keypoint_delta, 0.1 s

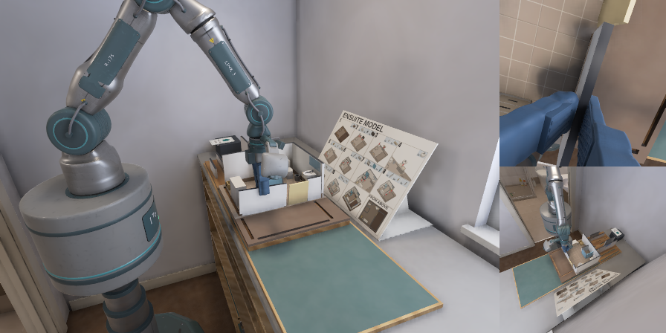R 10 448 821, 1 100 -2, 30 -2 -95, 7. Base. Camera 562, -3 41 91, 100 7 0

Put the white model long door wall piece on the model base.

R498496499508500496504500509
